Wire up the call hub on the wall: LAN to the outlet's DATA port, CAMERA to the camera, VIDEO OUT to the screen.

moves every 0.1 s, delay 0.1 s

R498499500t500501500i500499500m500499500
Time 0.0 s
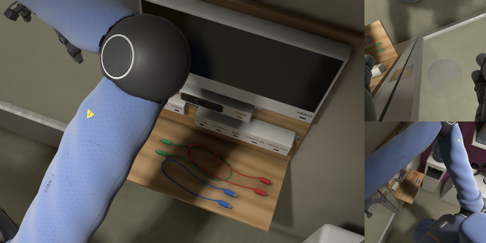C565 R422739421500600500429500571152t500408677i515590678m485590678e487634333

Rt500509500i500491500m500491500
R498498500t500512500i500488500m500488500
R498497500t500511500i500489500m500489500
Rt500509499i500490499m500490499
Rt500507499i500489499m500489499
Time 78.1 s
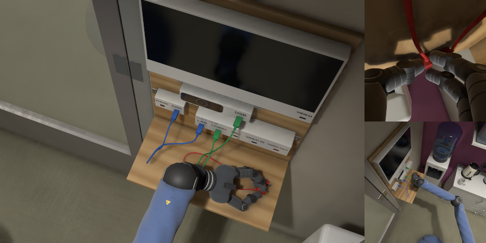C565 R559846354584555501524462589001t500489673i515515676m485511675e457803247

Rt500515493i500483494m500488496
Rm500490497
hold
Rt500515493i500482493m500490496
R498497500t500516493
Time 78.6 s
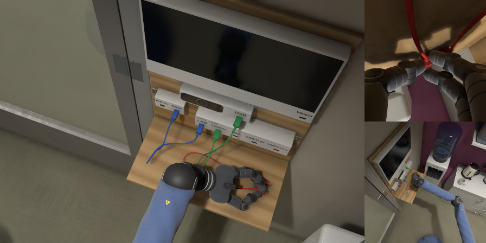C565 R559846354584554501523462589000t500490673i515515677m485508675e457803247

R498492500
R499485501
R501479501499499501500t500511495i500485494m500496499e497487502
R509480498497490503500t500505498i500489496m500502501
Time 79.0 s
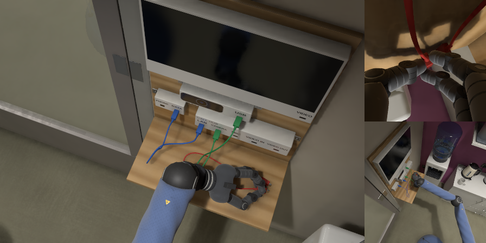C565 R559843354584555501523462590000t500491674i515515677m485503673e456802248

R518482495495480504500m500503502
R523479492491472502500t500505498i500490497
R520473493488467497500t500508496i500488496m500499500
R513469494485467490500t500511495i500486495m500497499
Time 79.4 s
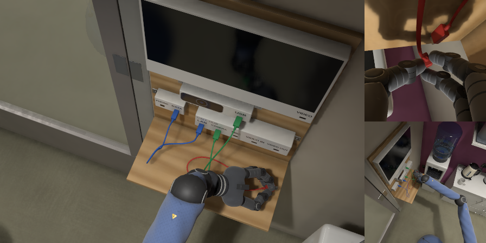C565 R567834352578559520496473596000t500489675i515515677m485505674e457793232

R506468497484469484500t500513494i500484494m500495498e497482456
R499471501483471480500t500515492i500483492m500494497e496482461
R494473502483474477500t500517491i500481491m500493496e494483462
R491477504482476475500i500481492m500494497
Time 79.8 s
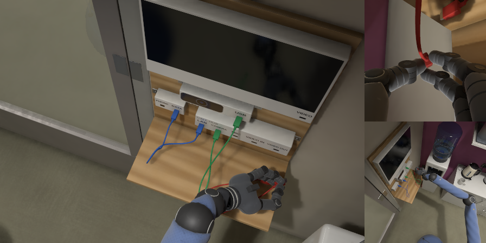C565 R569821352578548540452504588000t500490674i515514677m485503673e455784216

R490479507481478473500i500480491m500493497
R488483510480480473500t500517492i500480492
R486485511478482473500e493479490
R485487512477483473500e492475497
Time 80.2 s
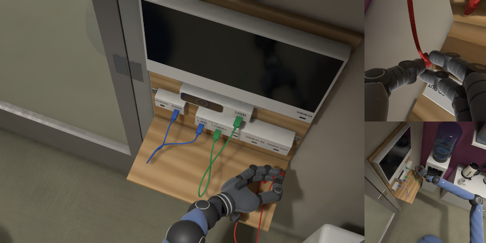C565 R566813354579533551439543567000t500490674i515514677m485501673e453778210

R486489512477485474500e492475502
R489493510482490480500t500517491i500478491
R493495507488494488500
R496498504494497495500
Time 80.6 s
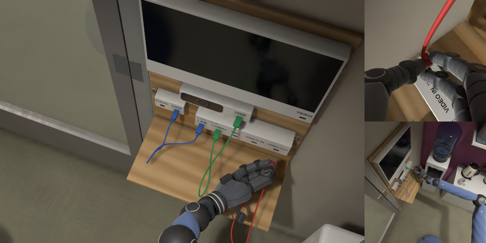C565 R561808359578522558451580535000t500491674i515515678m485502673e449766210

R498498502499499498500t500515493i500480492m500495498
R499499501t500510496i500484494m500499500
Rt500505499i500488496m500503502
Rt500505498
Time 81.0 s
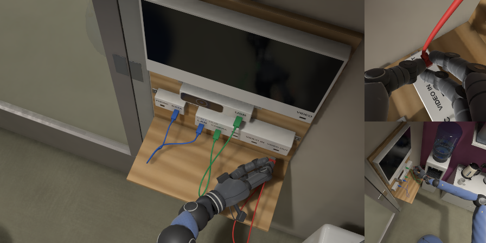C565 R560808360578521559454584529000t500490675i515514678m485502674e449765210

Rt500506497
Rt500507497
R499498500
hold
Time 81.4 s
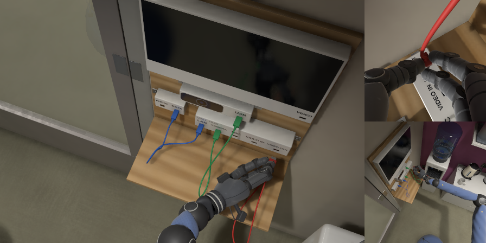C565 R560808360578521559454584530000t500489676i515514678m485504675e449765210

R499498501
hold
hold
R499498501501496499500
R500498502502491498500
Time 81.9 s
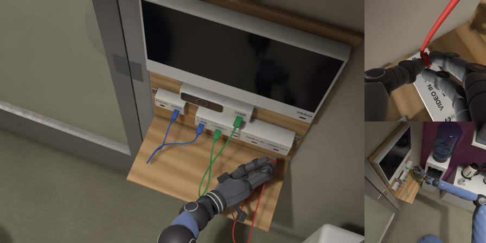C565 R560808360577521560454584529000t500489676i515514678m485504675e449766209

R502499501503490498500t500508496i500488495m500499499
R501499501503490498500t500511495i500486494m500497498
R500499501502492498500t500513494i500484494m500496498
R500498501502494498500t500515493i500482493m500495498
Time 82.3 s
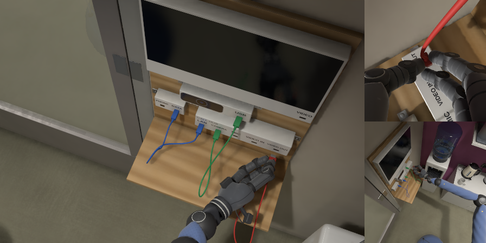C565 R561808361569517571452584526000t500489675i515514678m485503674e450770205

Rt500513493i500483492m500496498
Rt500507497i500487495m500501501
Rt500506497i500488495m500502501
hold
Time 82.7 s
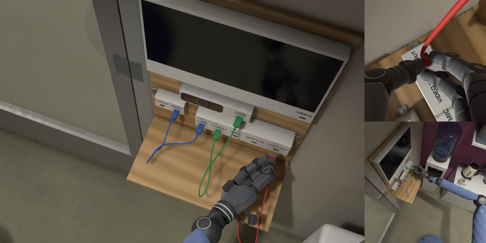C565 R561808361566515573453584526000t500490675i515514678m485502674e450771204

hold
hold
hold
R500499501
hold
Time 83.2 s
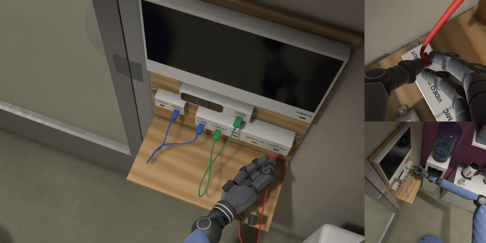C565 R561808361566515573453584526000t500489675i515514678m485504675e450772204

hold
hold
hold
hold
R499499502
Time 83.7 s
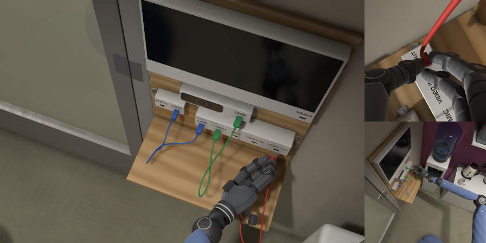C565 R561808361566515573453584526000t500489675i515514678m485504675e450772204

R500499503
R501499505500500499500e502502507
R502499507
R501498508
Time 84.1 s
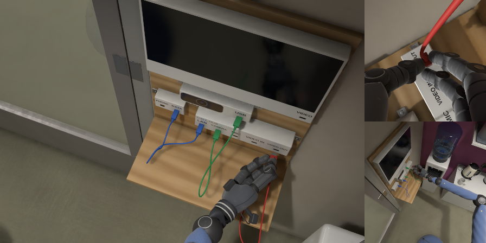C565 R562808362566514573453585526000t500489675i515514678m485504675e450772206

R501499507
R501498505
R501499504
hold
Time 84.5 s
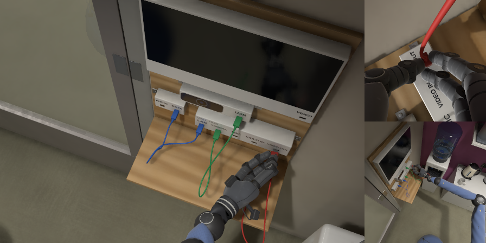C565 R563808365566514573453585526000t500489675i515514678m485504675e451772209

hold
R498498502
hold
R499498503
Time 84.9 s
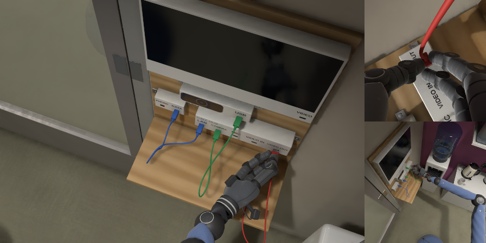C565 R563808365566514573453585526000t500489675i515514678m485504675e451772209

R502498509t500509496i500487495m500498499
R504499515t500508497i500488496m500499500
R503499515t500510496i500487495m500498499
R500499508t500513494i500484493m500497498
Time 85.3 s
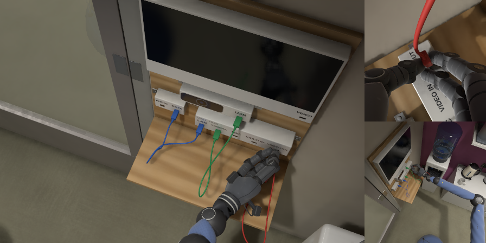C565 R564808368566515573453585526000t500489675i515514678m485503674e452773213

Rt500515493i500483492m500496498
Rt500517491i500481491m500494497
Rt500519491i500479491m500493497
hold
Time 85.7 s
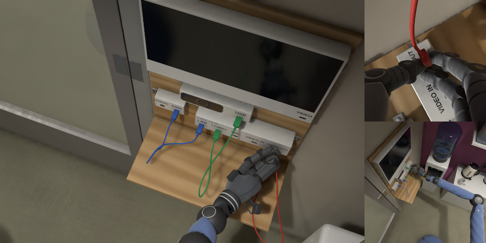C565 R564808368566514573453585526000t500490675i515514678m485501673e452773213

Ri500479490
Ri500478490m500493497
R499499503501496500500
R500500502504489499500
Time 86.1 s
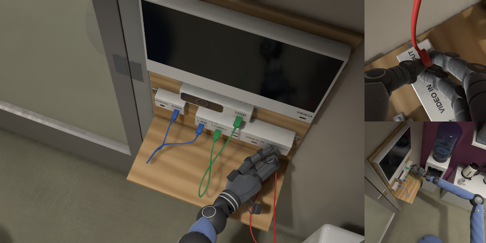C565 R564808368566514574453585526000t500490675i515514678m485501674e452773213

R501500501506484498500e507526494
R501501501507482498500
R500499501507481498500
R500500502507481497500
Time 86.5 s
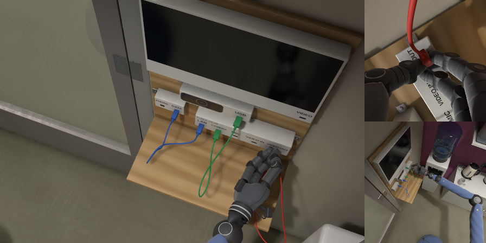C565 R565808368546506589449583521000t500490675i515514678m485501674e454784209

R499499502505485497500
hold
R496497505500502500500
R495497506497510501500
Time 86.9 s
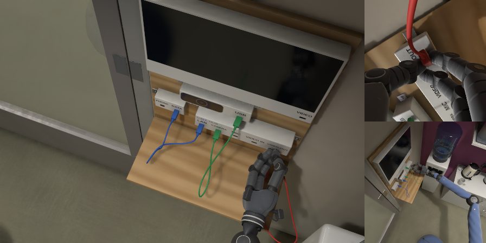C565 R565808367535501594449584518000t500490675i515514678m485501674e456790211

R495497505496511501500
hold
R499499504
hold
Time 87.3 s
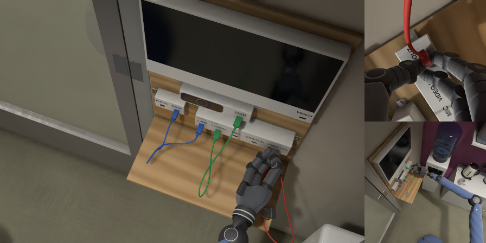C565 R565808368545505589450584521000t500490675i515514678m485501674e455785209

hold
hold
R498499505
R499499506
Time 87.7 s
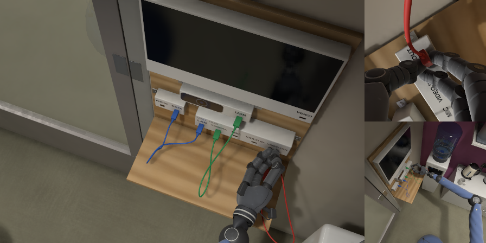C565 R565808368545505589450584521000t500490675i515514678m485501674e455785209

R499499508
R499499510
R499499511
R499499512
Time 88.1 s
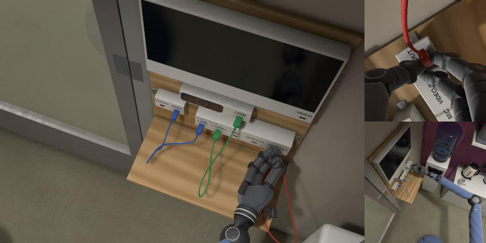C565 R566808368546505589450584521000t500491675i515514678m485501674e455785210

R499499512t500520490i500480492
Re501502511
hold
hold
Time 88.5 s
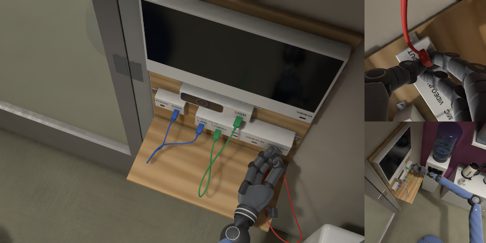C565 R566808368546506589450584521000t500491675i515514677m485501674e454784211

hold
hold
hold
hold
R497499505500500500500
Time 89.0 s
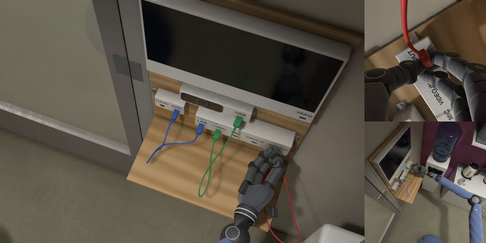C565 R566808368546506589450584520000t500491675i515514677m485501674e454784211

R496499499500501500500
R496498494500502500500
R495498491500504500500
R495498489500510500500t500517491i500479491m500494497
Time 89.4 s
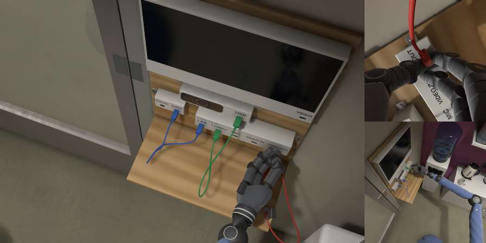C565 R565808368547506588450584521000t500491675i515515678m485501674e454783209

R494498488500516500500t500511495i500484494m500498500
R492497491500518500500t500507497i500487495m500501501
R492498494500519499500t500510495i500485494m500499499e497489502
R494500496499518499500t500513494i500483493m500497498
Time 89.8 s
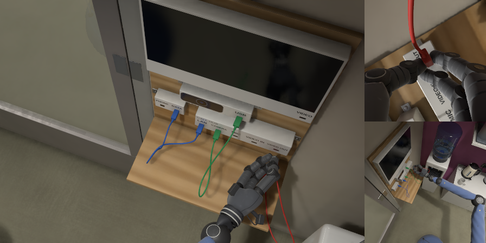C565 R563808361566506575456584532000t500491675i515515679m485502675e452778204

R495499498499515500500t500515492i500481492m500495497
R496499500500509500500t500517491i500479491m500493497
Rt500519490i500477490m500492496
Rt500516492i500479491m500494497
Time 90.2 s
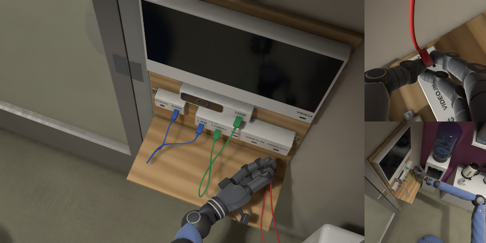C565 R562808360578505563463584539000t500491675i515515679m485502674e452776206

Rt500511495i500483493m500498499
R499498501t500506497i500487495m500502501
hold
hold
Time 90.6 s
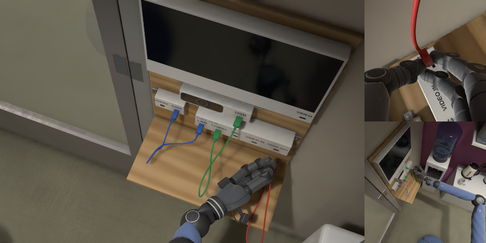C565 R562808360578505562463584539000t500491675i515515679m485502674e452776207

Rt500507497
hold
hold
hold
R499502500505504505500
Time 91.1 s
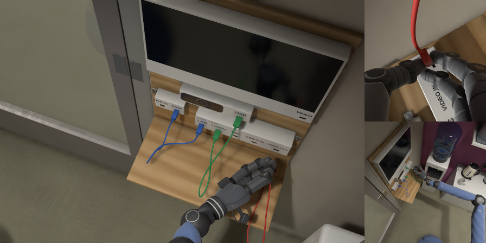C565 R562808360578505562463584539000t500490675i515515679m485503674e452776207

R499505498511508512500
R499509497518513518500t500508497i500486495m500499500
R500511496523517523500e509534509
R500516496527520527500e510545514
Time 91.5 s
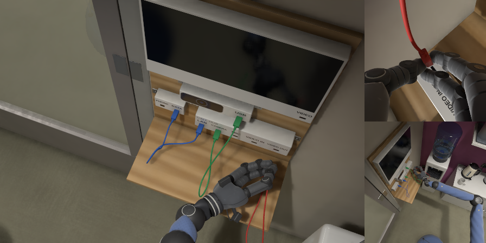C565 R562811358585510552454565560000t500490675i515515679m485503675e454782207

R500517494529521529500t500511495i500484494m500498499e511552519
R500520492530522530500t500513494i500483493m500496498e510556525
R500520491530522530500t500515492i500481491m500494497e508554530
R498522492528521529500t500517491i500479490m500493496
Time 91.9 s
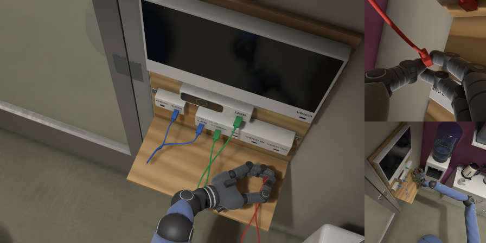C565 R563820354589529535460512591000t500491675i515515679m485502674e458802213

R498523492526520527500t500519490i500477490m500492496
R497522492524518524500
R496522492521516522500m500492496
R495519493516513517500
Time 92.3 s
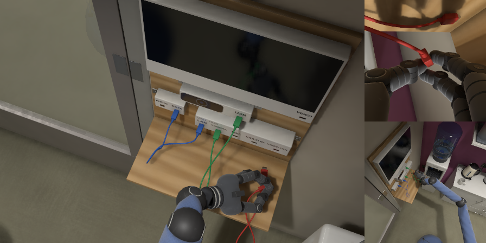C565 R562831350582551528490465593000t500491675i515515679m485501674e459823225

R495516495511510513500
R496512497506506507500
R498507498t500516491i500478490m500494497
R498503499t500512494i500482492m500498499
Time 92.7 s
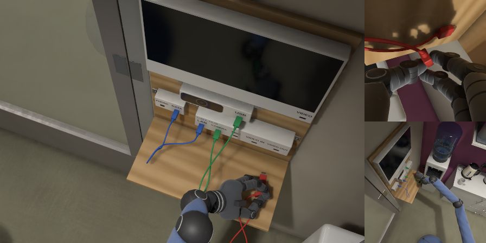C565 R561838347576559527507452587000t500491675i515515679m485501674e458831230

Rt500506498i500486495m500502501
hold
hold
hold
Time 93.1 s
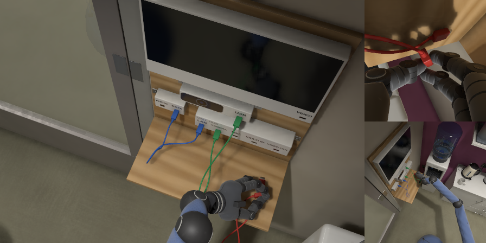C565 R560839347576559526507452587000t500490676i515515679m485503675e458832230

hold
hold
hold
hold
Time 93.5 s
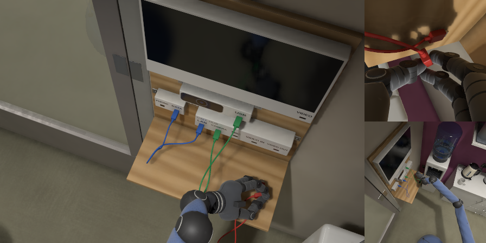C565 R560839347576559526507452587000t500490676i515515679m485503675e458832230

hold
hold
R499499502500499500500
R498498505500493500500
R496498509500486499500
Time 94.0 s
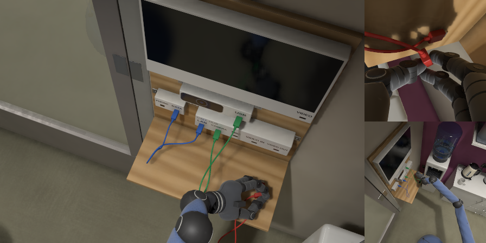C565 R560839347576559527507452587000t500490676i515515679m485503675e458832230

R494498514499479499500t500509496i500486494m500499500
R493498520499472498500t500511495i500484493m500497499e500500481
R493496523500469498500t500514493i500482492m500495498e500500486
R493497523500468498500t500516492i500480491m500494497
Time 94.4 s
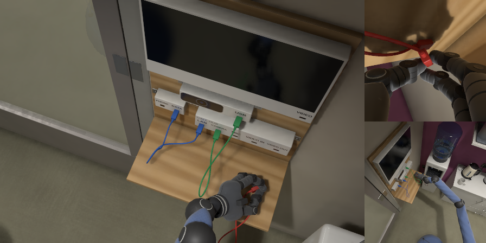C565 R558839355564559550476454585000t500490676i515515679m485502675e458832222

R492500526500467498500t500518491i500478490m500493496
R491503528500468498500t500519490i500476489m500491496
R491507527500472499500m500492496
R492510525500476499500t500519490m500492496
